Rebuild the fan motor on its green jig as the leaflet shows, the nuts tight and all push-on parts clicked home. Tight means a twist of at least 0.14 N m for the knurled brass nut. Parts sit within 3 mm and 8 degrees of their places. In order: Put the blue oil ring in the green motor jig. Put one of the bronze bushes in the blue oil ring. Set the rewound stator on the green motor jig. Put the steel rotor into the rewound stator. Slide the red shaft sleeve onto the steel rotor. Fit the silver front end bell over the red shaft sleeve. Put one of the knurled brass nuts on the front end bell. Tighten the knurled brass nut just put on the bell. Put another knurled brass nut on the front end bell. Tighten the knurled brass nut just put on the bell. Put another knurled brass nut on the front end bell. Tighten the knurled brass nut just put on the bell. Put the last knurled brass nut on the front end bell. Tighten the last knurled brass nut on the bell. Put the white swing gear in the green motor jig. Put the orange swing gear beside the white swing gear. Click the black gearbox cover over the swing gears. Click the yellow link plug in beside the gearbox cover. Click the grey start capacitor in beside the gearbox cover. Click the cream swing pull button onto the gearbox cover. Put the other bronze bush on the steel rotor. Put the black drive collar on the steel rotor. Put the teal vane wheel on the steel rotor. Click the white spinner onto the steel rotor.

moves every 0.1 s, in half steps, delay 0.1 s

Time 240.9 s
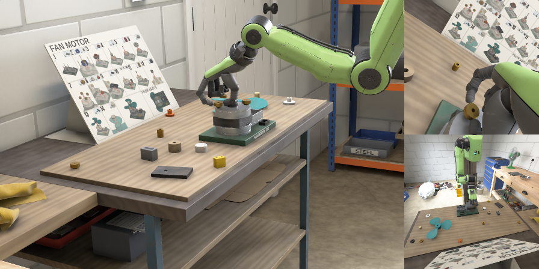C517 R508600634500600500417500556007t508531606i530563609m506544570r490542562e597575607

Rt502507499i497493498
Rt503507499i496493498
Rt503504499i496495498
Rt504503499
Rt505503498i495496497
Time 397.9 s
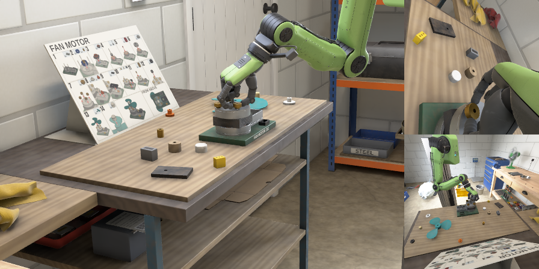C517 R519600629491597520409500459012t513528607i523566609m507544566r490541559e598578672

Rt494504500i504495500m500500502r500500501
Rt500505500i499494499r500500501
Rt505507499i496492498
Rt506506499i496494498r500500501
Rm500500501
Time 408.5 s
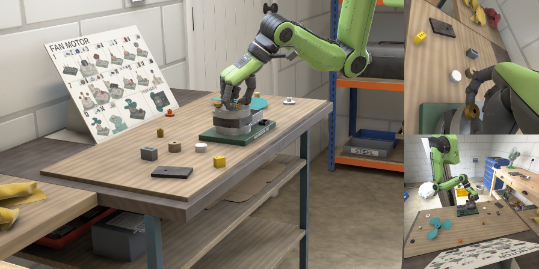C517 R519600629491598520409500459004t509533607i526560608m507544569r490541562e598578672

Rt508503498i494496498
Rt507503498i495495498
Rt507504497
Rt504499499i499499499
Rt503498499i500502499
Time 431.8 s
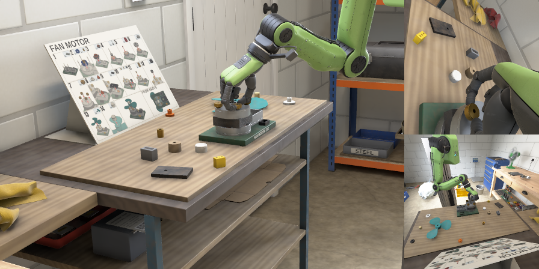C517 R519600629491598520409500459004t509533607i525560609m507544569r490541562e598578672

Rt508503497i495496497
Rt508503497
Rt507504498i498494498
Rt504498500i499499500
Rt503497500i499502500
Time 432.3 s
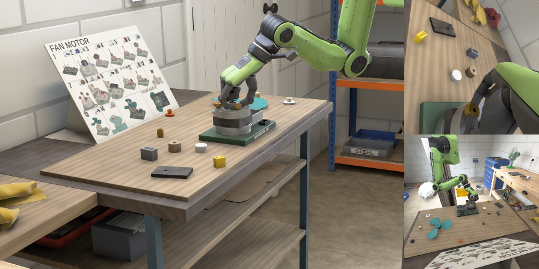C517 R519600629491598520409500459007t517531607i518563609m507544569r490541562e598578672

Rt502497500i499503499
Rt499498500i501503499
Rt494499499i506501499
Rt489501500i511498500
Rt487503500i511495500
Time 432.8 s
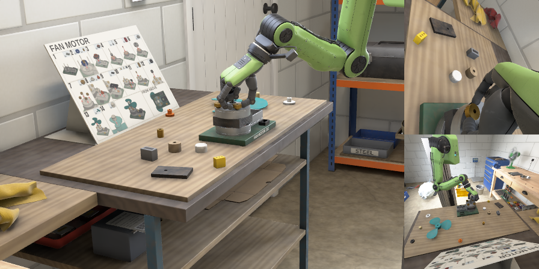C517 R519600628491598520409500459012t516528607i519566608m507544569r490541562e598578672

Rt492504500i506495500
Rt499505499i501494499
Rt504507499i497493498
Rt505507499i496493498
Rt505505499
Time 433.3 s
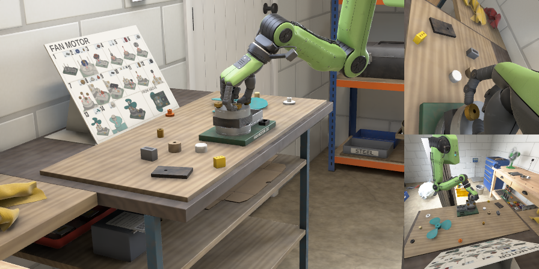C517 R518600629491598520409500459002t507534607i529558608m507544569r490541562e598578672

Rt505504499i496496499
Rt506503498i496497498
Rt507503498i495497498
Rt508503498i495497498
Rt508503497i494496497
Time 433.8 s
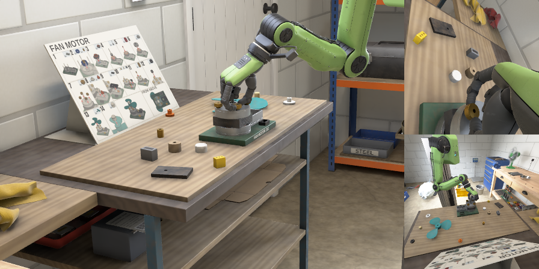C517 R519600629491598520409500459005t511533607i524561609m507544569r490541562e598578672

Rt508503497i495495497
Rt507504497
Rt505504498
Rt502498499i499501499
Rt502497499i499504499
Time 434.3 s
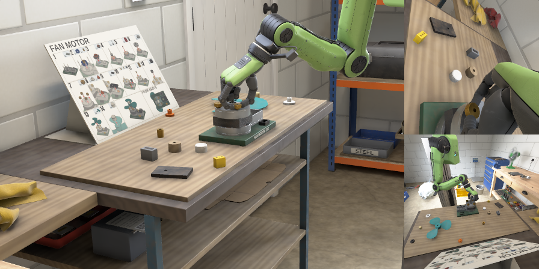C517 R519600629491598520409500459008t518531607i518563609m507544569r490541562e598578672

Rt500497499
Rt496498500i504502500
Rt490500500i509499500
Rt487502501i512496500
Rt490504501i508495500
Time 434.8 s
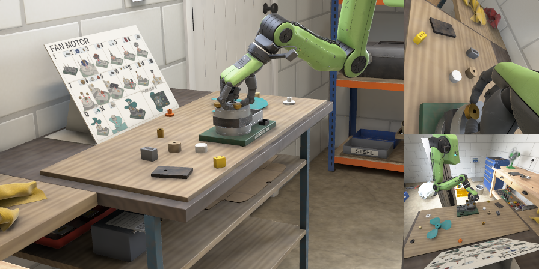C517 R518600628491598520409500459012t512528606i524566608m507544569r490541562e598578672

Rt496505500i503494499
Rt502507499i498493499
Rt505507498i496493498
Rt505505499
Rt505504499i496496498
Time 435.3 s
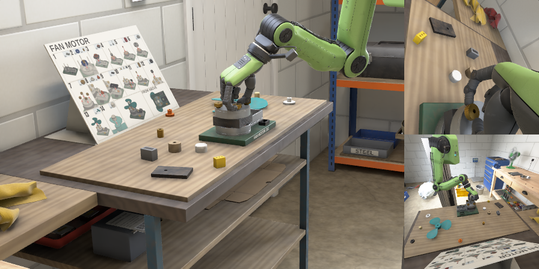C517 R518600629491598520409500459003t507534607i528558608m507544569r490541562e598578672

Rt506504498i496496498
Rt506503498i495497498
Rt507503498i495497498
Rt508503498i495496498
Rt508503497i495495497
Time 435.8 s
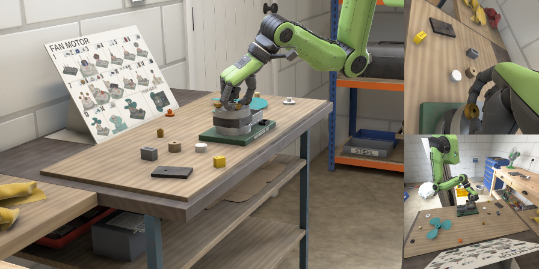C517 R519600629491598520409500459005t511532607i522562609m507544569r490541562e598578672

Rt508503497i496495497
Rt507504497
Rt504498500i499499500
Rt503497500i500502500
Rt502497500i500503499
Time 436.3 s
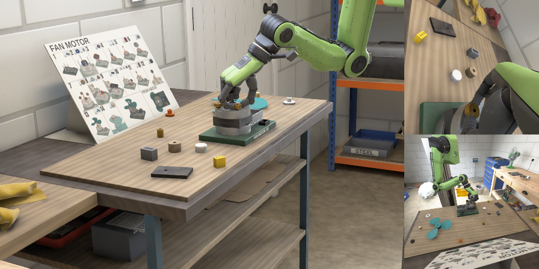C517 R519600629491598520409500459008t518530607i517563609m507544569r490541562e598578672

Rt498498500i502503499
Rt492500500i507501500
Rt487502500i511497500
Rt488503500i511495500
Rt493504499i505495499
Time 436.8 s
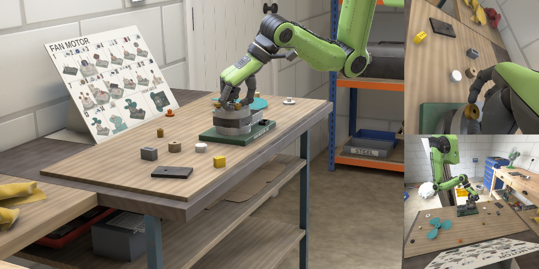C517 R518600628491598520409500459009t507530607i529563609m507544569r490541562e598578672

Rt500505499i499494499
Rt504507499i496493498
Rt506506499i496494498
Rt505504499
Rt505504499i496496499
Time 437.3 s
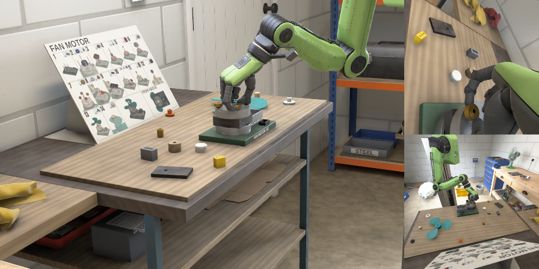C517 R518600629491598520409500459003t508534607i528559608m507544569r490541562e598578672

Rt506503498i496497498
Rt507503498i495497498
Rt508503498i495497498
Rt508503498i495496498
Rt508503497i496495497
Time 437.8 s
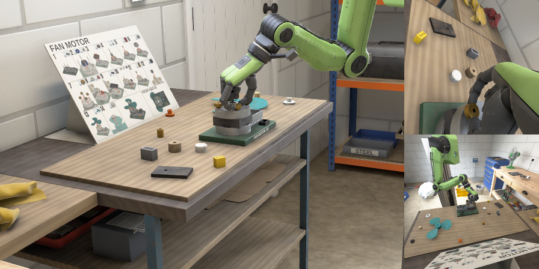C517 R519600629491598520409500459006t513532607i522562609m507544569r490541562e598578672

Rt507504497i497494497
Rt504499499i498499499
Rt502498499i499501499
Rt501497499i499504499
R498500500t499497500i500503499
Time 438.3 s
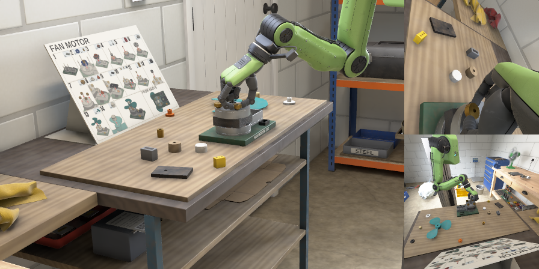C517 R519600629491598520409500459010t519529606i517564608m507544569r490541562e598578672

Rt495499500i505502500
Rt489501500i510498500
Rt488503500i512496500
Rt491504500i507495500
Rt498505500i502494499
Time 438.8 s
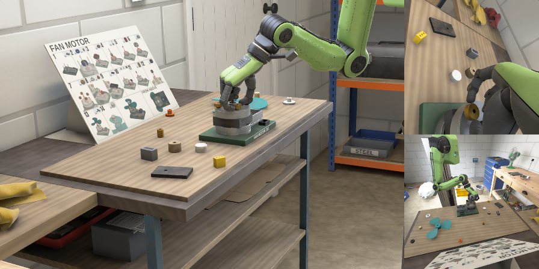C517 R518600629491598520409500459009t507530606i529564608m507544569r490541562e598578672

Rt503507499i497493498
Rt505507499i496493498
Rt505505499i496495499
Rt505504499
Rt506503498i496496498
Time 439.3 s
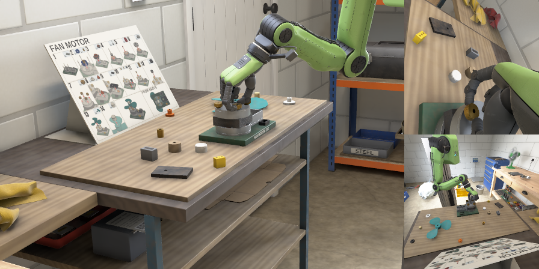C517 R518600629491598520409500459003t507534607i528559609m507544569r490541562e598578672

Rt507503498i495497498
Rt508503498i495497498
Rt508503497i494496497
Rt508503497i495495497
Rt508503497
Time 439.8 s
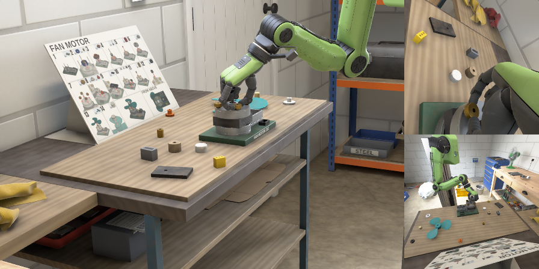C517 R519600629491598520409500459006t513532607i521562609m507544569r490541562e598578672

Rt506504498
Rt504498500i500500499
Rt502497500i499503499
Rt501497500i499504499
Rt497498500i503502500
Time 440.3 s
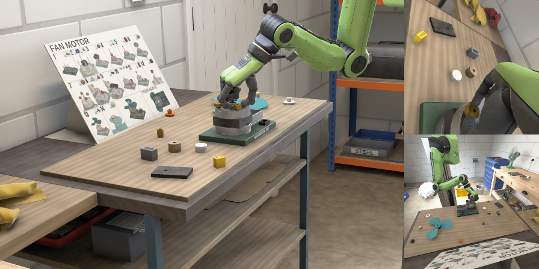C517 R519600629491598520409500459010t519529607i517565608m507544569r490541562e598578672

Rt491500500i508500500
Rt487502500i511496500
Rt489503500i510496500
Rt495504499i504495499
Rt501506499i499494499
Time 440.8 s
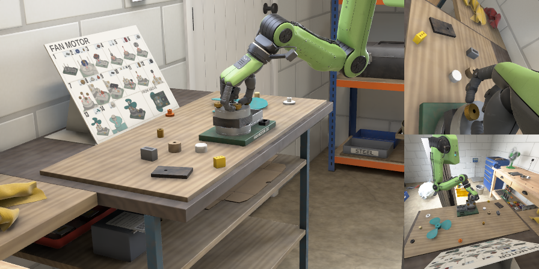C517 R518600629491598520409500459007t505531607i530562608m507544569r490541562e598578672

Rt505508499i496492498
Ri496494499
Rt505504499
Rt505503498i496496498
Rt506503498i495497498
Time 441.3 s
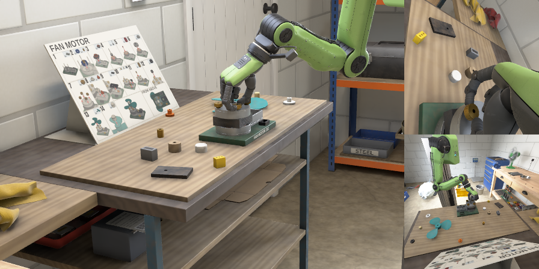C517 R518600629491598520409500459003t508533607i527559609m507544569r490541562e598578672

Rt507503498i495497497
Rt508503498i495496498
Rt508503497i495495497
Rt508503497
Ri498494497
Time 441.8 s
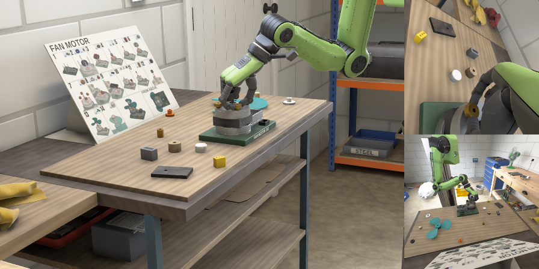C517 R519600629491598520409500459006t515532607i519563609m507544569r490541562e598578673

Rt504498500i499499499
Rt503497500i500502499
Rt502497500i499504499
R498500498t499498499i501503499
Rt493499500i506501500
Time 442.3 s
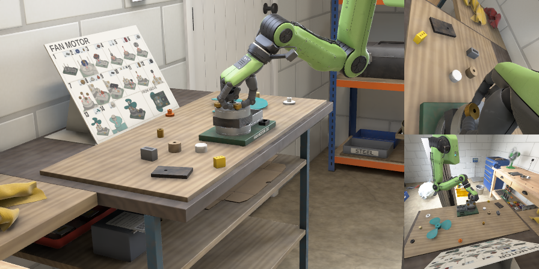C517 R518600628491598520409500459012t519528607i517566608m507544569r490541562e598578672

Rt488501500i510497500
Rt487503500i511495500
Rt492504500i506495500
Rt499506499i501494499
Rt504507499i497493498
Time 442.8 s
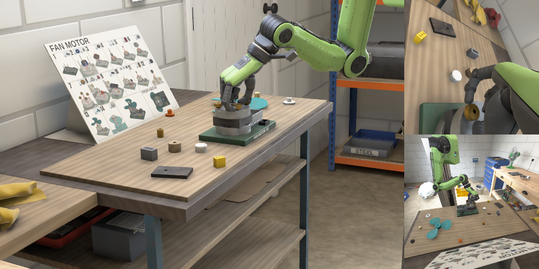C517 R518600628491598520409500459007t505531607i530561608m507544569r490541562e598578672

Rt505507499i496493498
Rt505504500i496496499
Rt505503499
Rt506503498i496497498
Rt507503498i496497498
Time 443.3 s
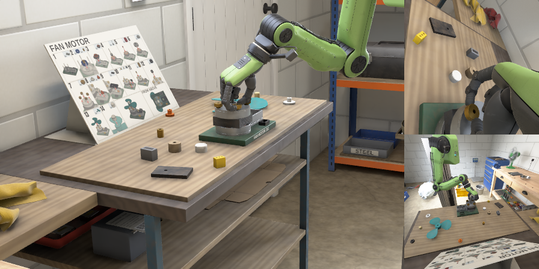C517 R518600628491598520409500459003t508533607i527559609m507544569r490541562e598578672

Rt508503498i495497498
Rt508503497i494496497
Rt508503497i495495497
Rt507504497
hold
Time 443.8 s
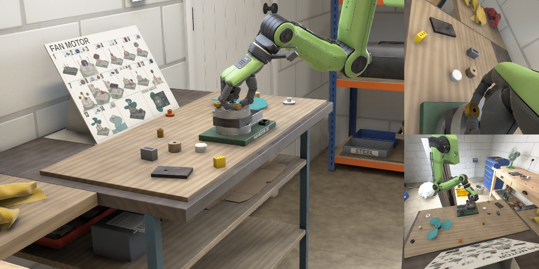C517 R519600629491598520409500459007t517532607i518563609m507544569r490541562e598578672

Rt503498500i500501500
Rt502496500i499504500
Rt501497500i500504499
Rt496498500i504502499
Rt490501500i509499500
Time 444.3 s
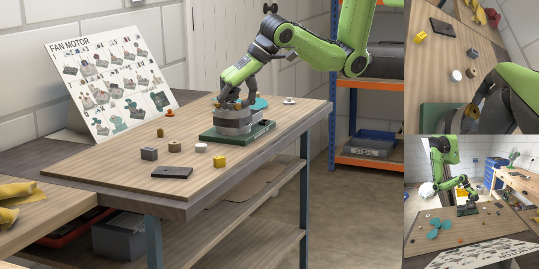C517 R518600628491598520409500459012t518528607i519566608m507544569r490541562e598578672

Rt487502500i511496500
Rt490504500i508495500
Rt496505499i503494499
Rt502507499i498493499
Rt505507499i496493498
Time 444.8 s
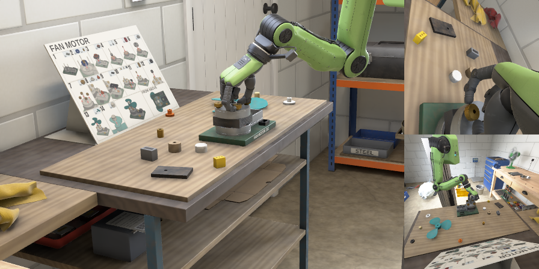C517 R518600628491598520409500459004t506533606i529559608m507544569r490541562e598578672

Rt505505499
Ri496496498
Rt505504498
Rt506503498i495497498
Rt507503498i495497498
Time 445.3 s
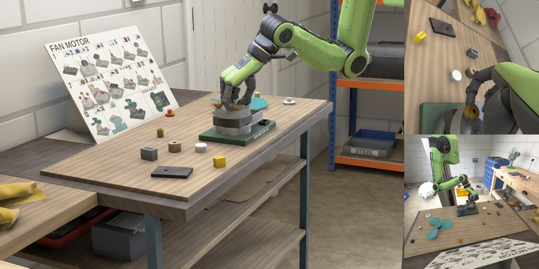C517 R518600629491598520409500459004t508533607i526560609m507544569r490541562e598578672

R500500500t509503498i495497498
Rt508503497i495496497
Rt508504497i496495497
hold
Rt504498500i500499500
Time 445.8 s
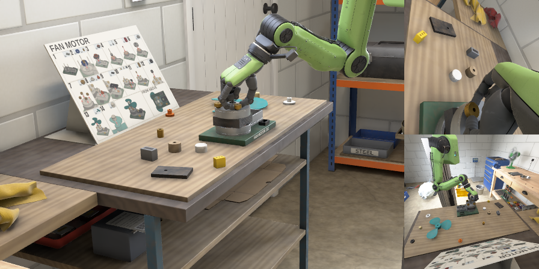C517 R519600629491598520409500459007t517532607i518563609m507544569r490541562e598578672

Rt503497500i500502500
Rt503496500i500503499
Rt498498500i502502499
Rt492500500i507500500
Rt487502500i511497500
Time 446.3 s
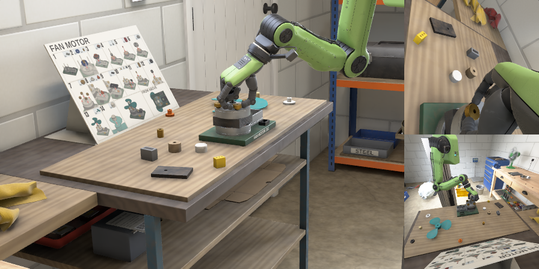C517 R519600628491598520409500459012t516528607i520566609m507544569r490541562e598578672

Rt488503500i510496500
Rt494504499i505495499
Rt500506499i499494499
R500500500t504507499i496493498
Rt505506499i496494498
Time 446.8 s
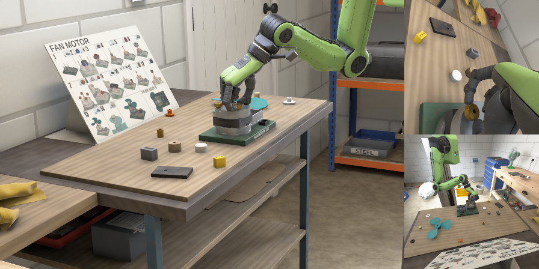C517 R518600629491598520409500459003t506534606i528559608m507544569r490541562e598578672

Rt505504499
Rt505503499i496496498
Rt506503498i496497498
Rt507503498i495497498
Rt508503498i495496498
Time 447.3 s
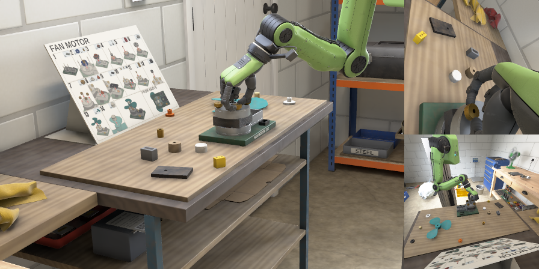C517 R519600629491598520409500459004t510533607i525561609m507544569r490541562e598578672

Rt508503498i495496498
Rt507503498i495495498
Rt506504497i497494497
Rt504499499i498499499
Rt503498500i500501499
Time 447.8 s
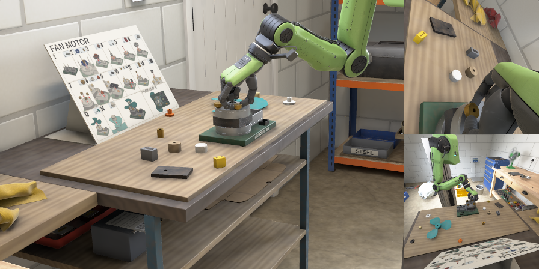C517 R519600629491598520409500459007t518531607i517563609m507544569r490541562e598578672

Rt502497500i499504499
Rt500497500i501503499
Rt495499500i505502500
Rt489501500i510498500
Rt487503500i511496500
